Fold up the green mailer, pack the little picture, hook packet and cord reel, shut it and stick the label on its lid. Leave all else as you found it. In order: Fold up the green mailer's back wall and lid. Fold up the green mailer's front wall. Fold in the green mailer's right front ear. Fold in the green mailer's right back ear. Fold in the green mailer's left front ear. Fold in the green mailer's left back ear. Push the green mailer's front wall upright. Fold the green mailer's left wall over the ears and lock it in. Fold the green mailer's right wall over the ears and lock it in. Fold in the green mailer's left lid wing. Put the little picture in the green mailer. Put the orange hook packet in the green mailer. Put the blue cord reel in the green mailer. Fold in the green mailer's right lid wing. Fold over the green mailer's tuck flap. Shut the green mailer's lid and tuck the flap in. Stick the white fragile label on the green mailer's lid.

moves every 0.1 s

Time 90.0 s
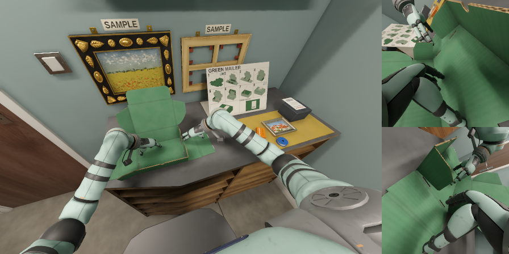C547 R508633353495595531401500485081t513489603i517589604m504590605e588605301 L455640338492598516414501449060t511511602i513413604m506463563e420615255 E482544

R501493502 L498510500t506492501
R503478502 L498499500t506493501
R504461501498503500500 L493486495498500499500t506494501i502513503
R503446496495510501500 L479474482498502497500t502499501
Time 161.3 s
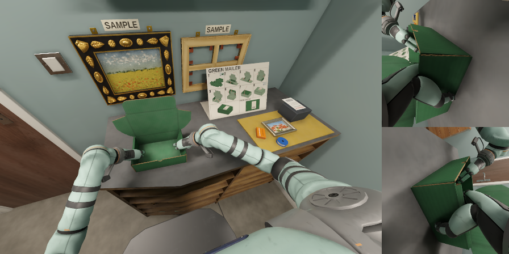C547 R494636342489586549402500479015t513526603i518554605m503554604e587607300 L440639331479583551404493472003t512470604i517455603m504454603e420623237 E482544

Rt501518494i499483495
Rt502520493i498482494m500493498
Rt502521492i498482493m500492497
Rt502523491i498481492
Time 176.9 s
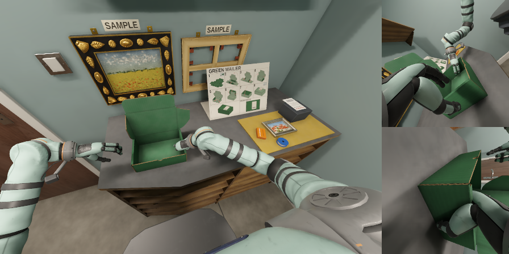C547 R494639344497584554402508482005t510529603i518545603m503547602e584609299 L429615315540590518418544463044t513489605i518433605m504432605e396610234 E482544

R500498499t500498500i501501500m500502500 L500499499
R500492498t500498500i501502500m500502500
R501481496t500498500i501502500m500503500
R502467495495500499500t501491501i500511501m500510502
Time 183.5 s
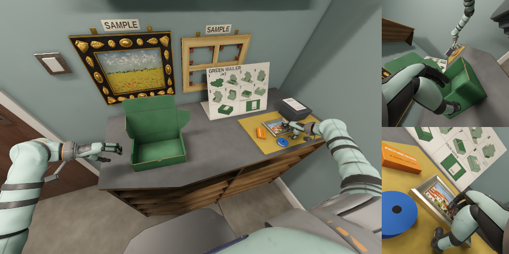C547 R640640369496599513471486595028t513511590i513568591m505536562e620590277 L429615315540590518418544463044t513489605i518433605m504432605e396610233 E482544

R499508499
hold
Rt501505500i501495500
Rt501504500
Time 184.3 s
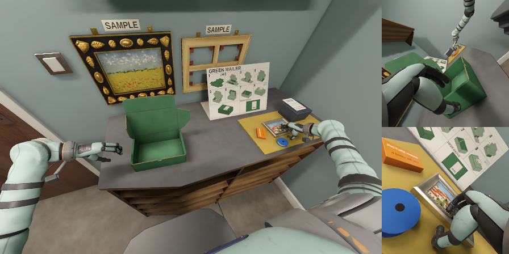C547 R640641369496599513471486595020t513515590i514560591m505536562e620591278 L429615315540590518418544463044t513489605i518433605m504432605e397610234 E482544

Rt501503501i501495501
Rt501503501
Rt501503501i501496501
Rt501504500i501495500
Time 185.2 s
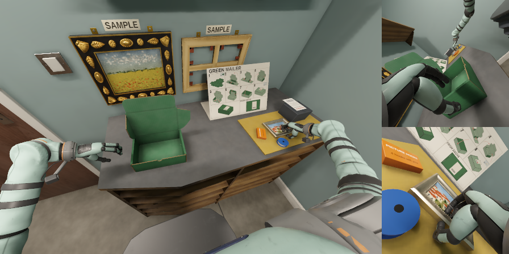C547 R640641369496599514471485595011t514522591i515554591m505536562e620591277 L429615315540590518418544463044t513489605i518433605m504432605e397610234 E482544

Rt500503498i500498499m500500499
Rt501506498i501495498m500500497
Rt500504499i500497499
Ri500496500m500500497
Rt500504499m500500498
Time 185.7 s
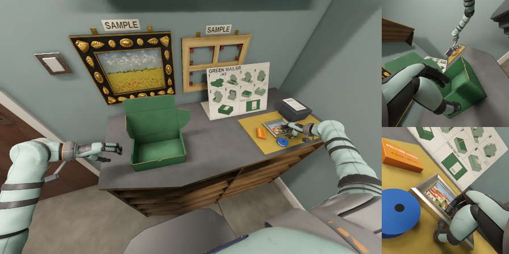C547 R640641369496599514471486595010t514523590i515554591m505537559e620591277 L429615315540590518418544463044t513489605i518433605m504432605e397610234 E482544

R500499498i501494499m500500498
R500495498t501505498i501493498m500500498
R501490499t501507497m500500498
R500484499t501508497i502492497m500500498
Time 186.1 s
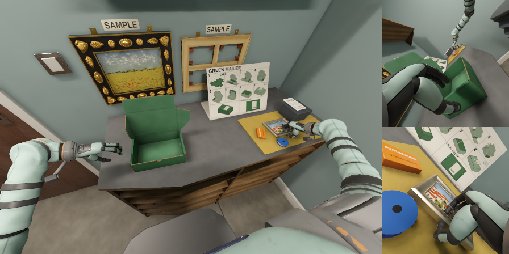C547 R640640369496599513471486595009t514523591i515554592m505537557e620590276 L429615315540590518418544463044t513489605i518433605m504432605e396610233 E482544

R499477498i502491496m500500498
R499471498t501509497i502489495
R499475499
R499487499t501510496i502488493m500501498
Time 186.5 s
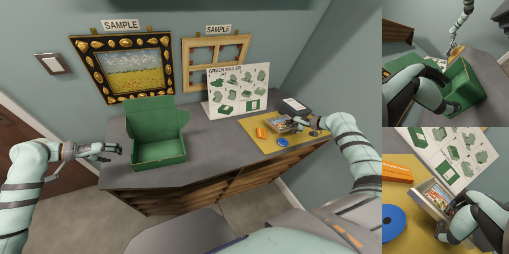C547 R640630369496599513471486595009t514523591i515554593m505537555e623586275 L429615315540590518418544463044t513489605i518433605m504432605e396610233 E482544

hold
hold
R500497499
R499485499
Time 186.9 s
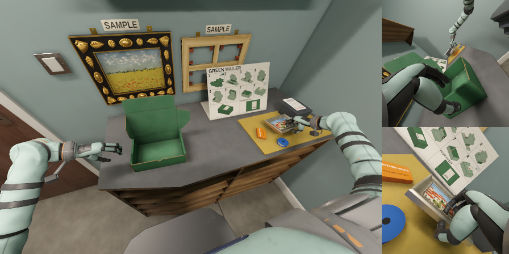C547 R640630369496599513471486595009t514523591i517553593m505538554e623585274 L429615315540590518418544463044t513489605i518433605m504432605e396610233 E482544

R498464498
R489455496
R473460492500500500500
R459473489499500500500
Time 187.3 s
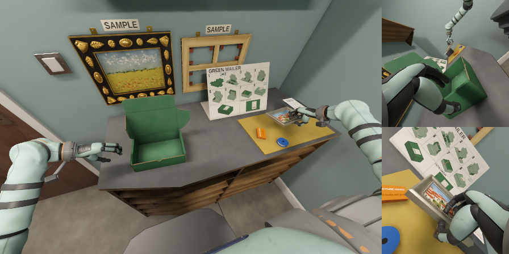C547 R632613367497599513471487595009t514523591i517553593m505538554e628577270 L428615315540590518418544463044t513489605i518433605m504432605e396610233 E482544

R451485487498501500500
R448492487497501500500e505491489
R448495487497501500500
R448496487497501500500
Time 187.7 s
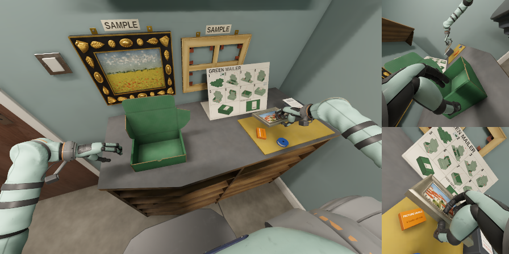C547 R610610362498600508473491596009t514523591i517553593m505538554e631572264 L429615315540590518418544463044t513489605i518433605m504432605e396610233 E482544

R448495486496501500500
R448495486496501500500
R448495487497500500500
R448495487497500500500e498491516
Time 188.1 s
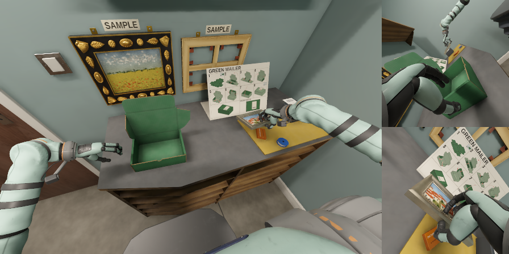C547 R588609356500600503474497596009t514524591i517553593m505538554e632565268 L429615315540590518418544463044t513489605i518433605m504432605e396610233 E482544

R448495487497501500500t502510497m500500499
R448495487497501500500
R448495487497501500500e490492531
R449495487497501500500e486502534
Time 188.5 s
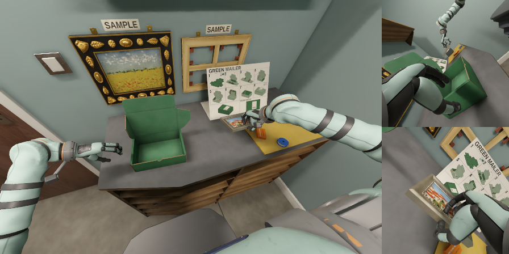C547 R565608350501600498476502597009t515523591i517553593m505538553e629561279 L429615315540590518418544463044t513489605i518433605m504432605e396610233 E482544

R449494487497501500500e481512537
R448494487497501500500e477519539
R448495487497500500500e472522540
R448495487497500500500e465520542
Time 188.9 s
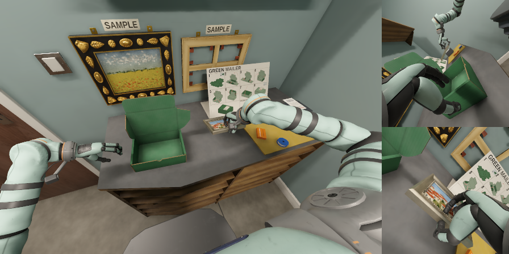C547 R546607345502600494477506597009t515523591i517553593m505538553e619568296 L429615315540590518418544463044t513489605i518433605m504432605e396610233 E482544

R448495487496501500500e460517542
R449495486497501500500
R450496484497500500500
R450498483497500500500
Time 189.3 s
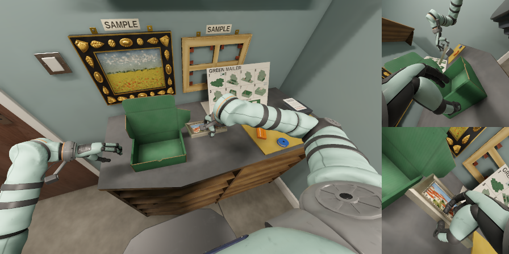C547 R524606339503599488478512597009t515523591i517553593m505538553e601573313 L429615315540590518418544463044t513489605i518433605m504432605e397610233 E482544

R450498483497500500500
R451498483497500500500e448503524
R451499482497501500500
R451499483497501500500
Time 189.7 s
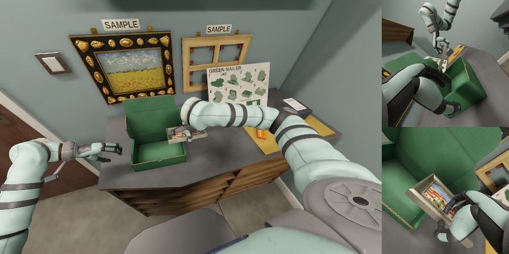C547 R499606331504598483480518596009t515523591i517553593m505538553e578573324 L429615315540590518418544463044t513489605i518433605m504432605e397610233 E482544

R451499485497500500500
R450499487497500500500e447500506
R450500487497500500500t502510496i500488492e447503501
R457510490497500501500
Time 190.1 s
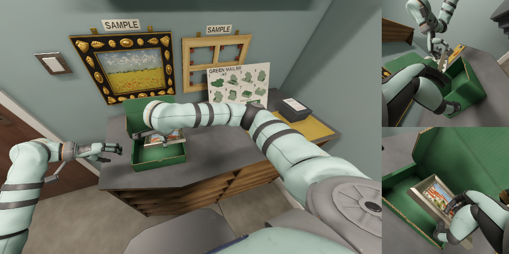C547 R477608325506597478480523595010t515523591i515553592m505538553e554571328 L429615315540590518418544463044t513489605i518433605m504432605e397610233 E482544

R468526494497500501500
R481539498497501501500
R494547501497501501500
R502543503498500501500
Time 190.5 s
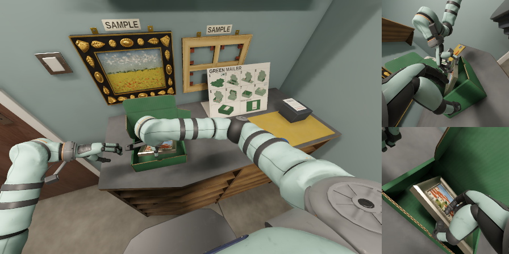C547 R469623325506596474481527594010t517523592i515553592m505538553e546583323 L429615315540590518418544463044t513489605i518433605m504432605e397610233 E482544

R503532502e504526488
R502524501
R502522501
R502520500
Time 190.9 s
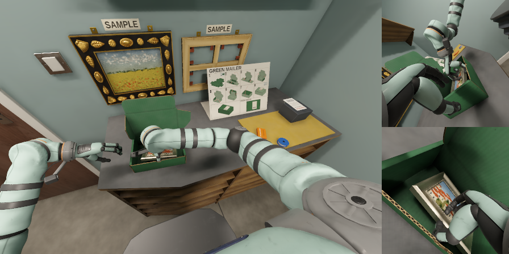C547 R469636325506596473480527594010t517522592i515551590m505538553e547591319 L429615315540590518418544463044t513489605i518433605m504432605e397610233 E482544

R502516500i502491496
R501511500
R501508500
R501505500
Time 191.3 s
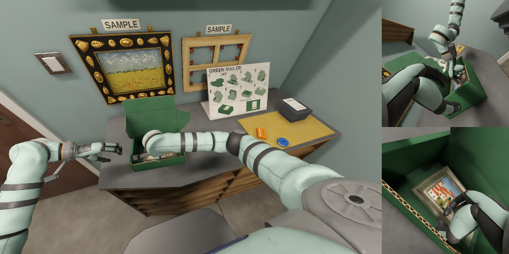C547 R469641326505596474480527594003t517526591i516547588m505538553e547594317 L429615315540590518418544463044t513489605i518433605m504432605e397610233 E482544

Rt499509495i500496499
hold
Ri500499502
Rt500509496i500497502
Rt500507496i500499502m500500501
Rt499501498i499506503m500499504
R502500500t498494500i497515504m500499508
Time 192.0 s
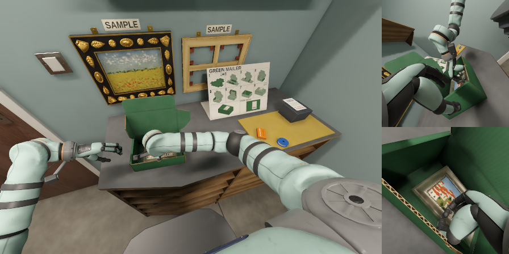C547 R469641326505596473480527594000t516528591i517542587m505537554e547594317 L429615315540590518418544463044t513489605i518433605m504432605e397610233 E482544

R502499500t498492501i497517505m500500506
R502497500t498491502i497517504m500500503
R503495500t499493502i498514503m500500502
R502491499t499495500i499506501m500500503
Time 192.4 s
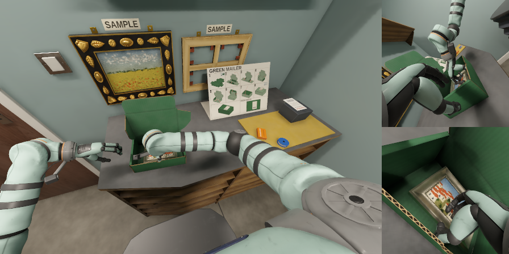C547 R469640326505596473480527594016t514520592i514561592m505537560e547593317 L429615315540590518418544463044t513489605i518433605m504432605e397610233 E482544

R502486499t500497499i500499500
R502478499
R501468499t500498499
R504459501t500499499
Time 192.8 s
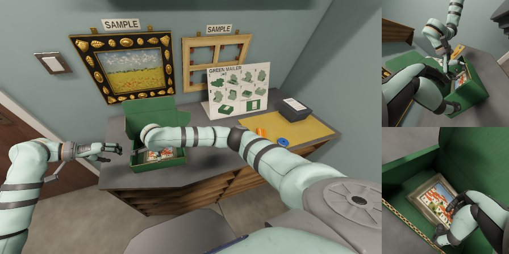C547 R470631326505596473480527594019t514517590i514561592m505537562e547589320 L429615315540590518418544463044t513489605i518433605m504432605e397610233 E482544

R511450504t500501500
R525454509500499500500t500502500
R543470515500497500500e541485508
R556484519501493501500e556500499
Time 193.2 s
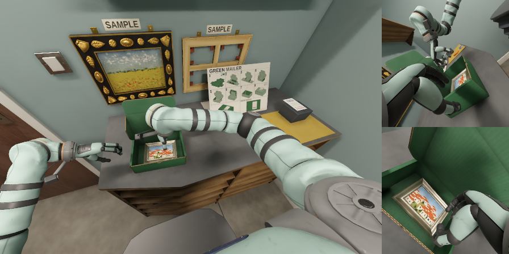C547 R480614330505596474478526594018t514518590i514560592m505537562e557579326 L429615315540590518418544464044t513489605i518433605m504432605e397610233 E482544

R560490521502488502500e562507490
R561493522502485502500e563509483
R560494521503485502500e561507478
R560496520503485502500e558505473
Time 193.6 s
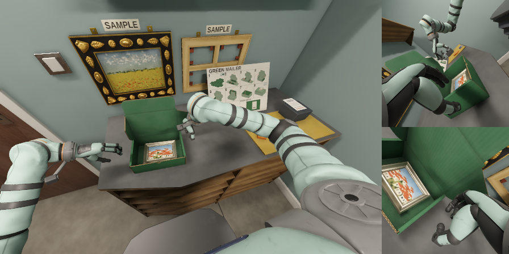C547 R502611339506597478461523589017t514519590i514560592m505537562e584582319 L429615315540590518418544463044t513489605i518433605m504432605e397610233 E482544

R559497519503485502500e554503469
R560500517503485502500e549501465
R561503515503484502500e544500463
R561503515504484502500e537499463
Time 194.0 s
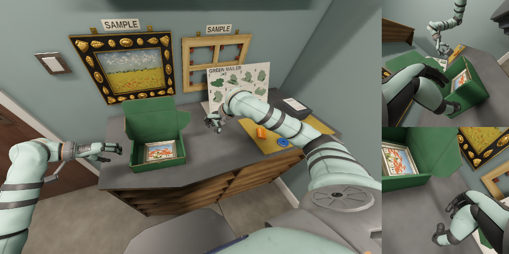C547 R529610347506598484441517579017t514519590i514560592m505537562e607583303 L429615315540590518418544464044t513489605i518433605m504432605e397610233 E482544

R560504515504485502500e530499466
R560504515503485502500e523499470
R560504515503484501500e516501475
R560504515504484501500e510502482
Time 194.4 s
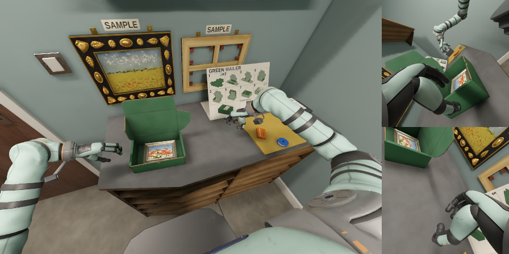C547 R559613355505599490422509561017t514519590i514560592m505537562e618583289 L429615315540590518418544463044t513489605i518433605m504432605e396610233 E482544

R560504514503484502500e506502488
R559504514503485502500e502501496
R560504515503485502500e498499504
R560505515503484501500e495497512
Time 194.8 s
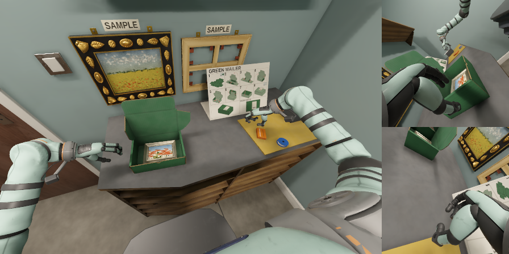C547 R585615363501600496409503542017t514519590i514560592m505537562e619583287 L429615315540590518418544463044t513489605i518433605m504432605e396610233 E482544

R559504515503484501500e491493521
R544503511502487501500
R520500504
hold
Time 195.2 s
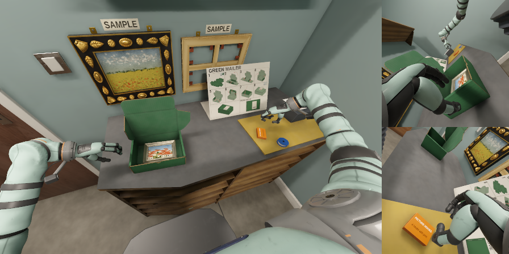C547 R604617367498600500404498526017t514519590i514560592m505537562e616580293 L429615315540590518418544463044t513489605i518433605m504432605e396610233 E482544

hold
hold
hold
hold
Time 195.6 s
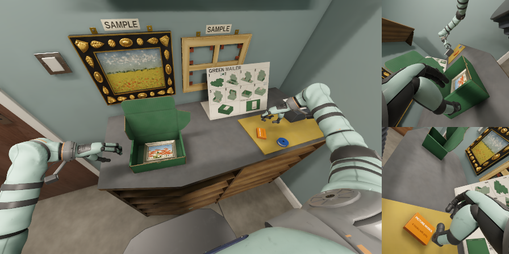C547 R604616367500600499403500526017t514519590i514560592m505537562e617580293 L429615315540590518418544463044t513489605i518433605m504432605e396610233 E482544

R498499499
R498498499
hold
hold
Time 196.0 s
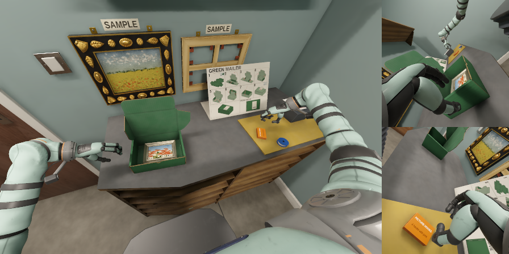C547 R604617367500600499403500526017t514519590i514560592m505537562e616580293 L429615315540590518418544463044t513489605i518433605m504432605e396610233 E482544

hold
Rt500500501i500501501
Rt501496507i500507508m499501510
Rt501485513i501518513m499508527
Rt500476512i503523511m498532540
Rt500476507i504519505m499550533
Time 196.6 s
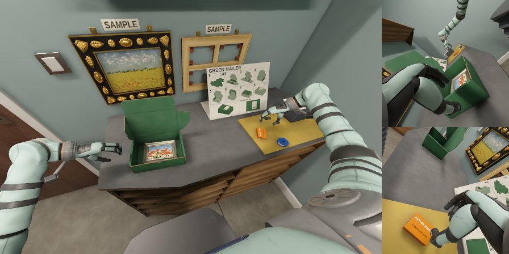C547 R604617367500600499403500526041t515506602i514577604m504543588e616580293 L429615315540590518418544463044t513489605i518433605m504432605e396610233 E482544

Rt499484501i502509501m499546517
Rt499493499i502505499m500524502
Rt499497499m500511499
hold
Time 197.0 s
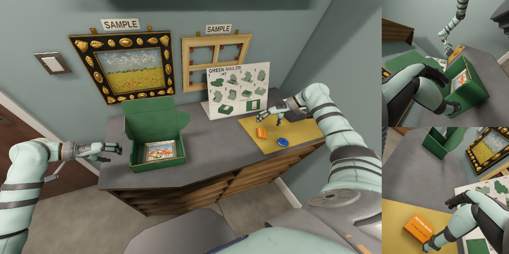C547 R604617367500600499403500526081t513491603i517587605m503587605e616580293 L429615315540590518418544463044t513489605i518433605m504432605e396610233 E482544

Rm500503500
hold
hold
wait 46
R499500499t500502500i500499500m500499500
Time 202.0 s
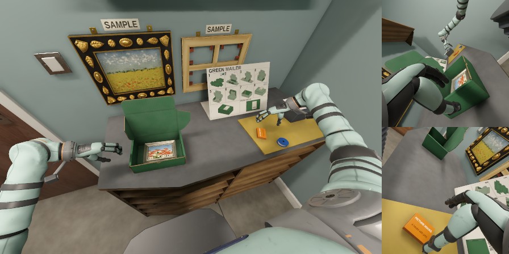C547 R604617367500600499403500526081t513490603i518588605m503589605e616580293 L429615315540590518418544463044t513489605i518433605m504432605e396610233 E482544

R500508498t500510501i500495500m500494500
R500517497i500496500
R500521497m500494500
R500521498m500494500
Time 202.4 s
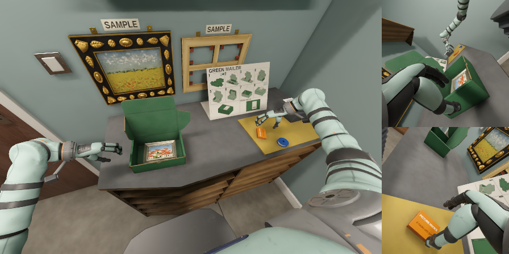C547 R604622367500600499403500526072t513498604i517580607m503584605e615583293 L429615315540590518418544463044t513489605i518433605m504432605e396610233 E482544

R500520498i500503498
R499520498i500505498m500499500
R500519498t500505501i500504499m500499500
R500517499t499500500i500506498
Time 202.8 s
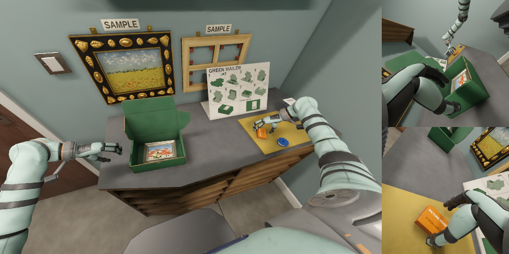C547 R604633366499600499403500526067t513500604i517581607m503580605e613588293 L429615315540590518418544463044t513489605i518433605m504432605e396610233 E482544

R499512499i500502498
R499508499t500498500i500501499
Ri500501499
hold
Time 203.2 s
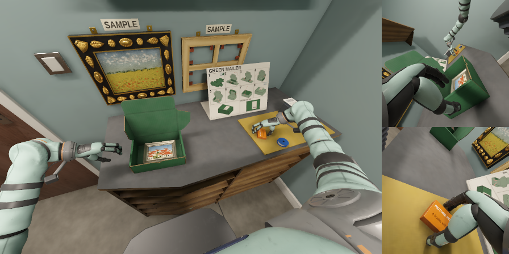C547 R604638367500600499403500526067t513500604i517580607m503580605e611589294 L429615315540590518418544463044t513489605i518433605m504432605e396610233 E482544

Rt500502500i501503498m500497500
Rt500505500i501508498m500495500
Rm500495500
Rt500505500i500507498m500495500
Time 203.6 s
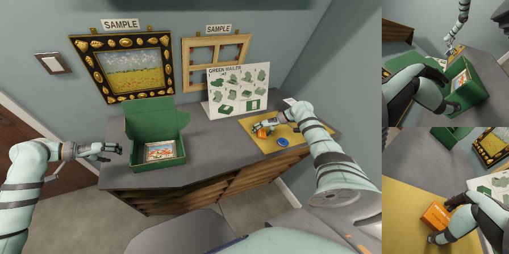C547 R604638367500600499403500526064t513504605i518586605m504575605e611589294 L429615315540590518418544463044t513489605i518433605m504432605e396610233 E482544

Rt500505500m500495500
Rm500495500
Rt500504500m500495500
Rt500504500m500495500
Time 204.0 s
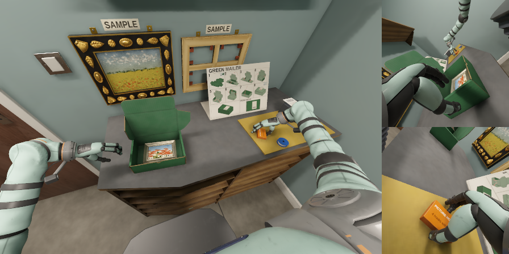C547 R604638367500600499403500526057t513508605i518587605m504569605e611589294 L429615315540590518418544463044t513489605i518433605m504432605e396610233 E482544

Rt500504500m500495500
Rt500504500m500495500
Rt500504500m500495500
Rt500502500i500498501m500499500
